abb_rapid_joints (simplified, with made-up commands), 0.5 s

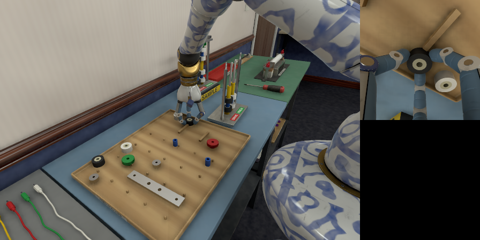R joints -8 53 -33 92 37 47 -46, 556 -127 804, 0 0 -100, 100 10 0, 31, tips 0 -25 146, 20 11 146, -20 11 146. Torso joints 516. Base. Camera 184 442 1220, 50 -69 -52, -82 -57 -4
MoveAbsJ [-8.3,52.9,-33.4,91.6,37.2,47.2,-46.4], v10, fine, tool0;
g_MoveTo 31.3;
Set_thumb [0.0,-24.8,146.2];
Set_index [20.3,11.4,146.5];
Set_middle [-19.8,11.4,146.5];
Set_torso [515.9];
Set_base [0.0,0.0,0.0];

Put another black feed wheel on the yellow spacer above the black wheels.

MoveAbsJ [-8.9,48.2,-34.9,91.8,33.6,51.0,-47.4], v100, fine, tool0;
g_MoveTo 15.6;
Set_thumb [0.0,-16.3,143.6];
Set_index [8.7,5.8,141.8];
Set_middle [-9.3,4.7,141.8];
Set_base [-0.1,-0.1,0.0];
